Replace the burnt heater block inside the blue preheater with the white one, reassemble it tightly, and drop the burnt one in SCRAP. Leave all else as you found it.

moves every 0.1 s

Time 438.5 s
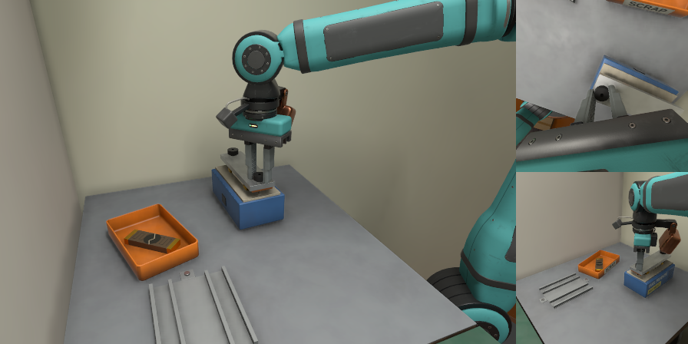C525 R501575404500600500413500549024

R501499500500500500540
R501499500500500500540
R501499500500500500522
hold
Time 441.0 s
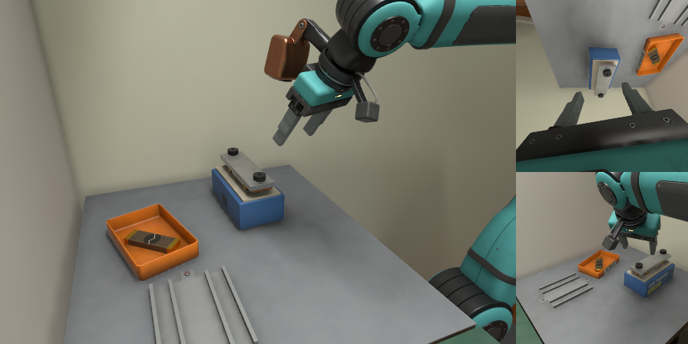C525 R516549394462584540427500432070

hold
hold
hold
hold
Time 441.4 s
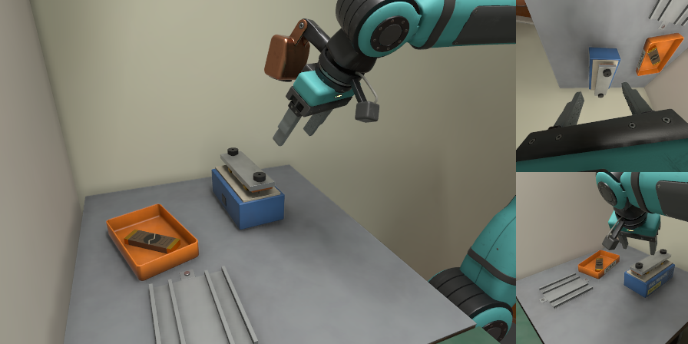C525 R516549394463584540427500432070

done
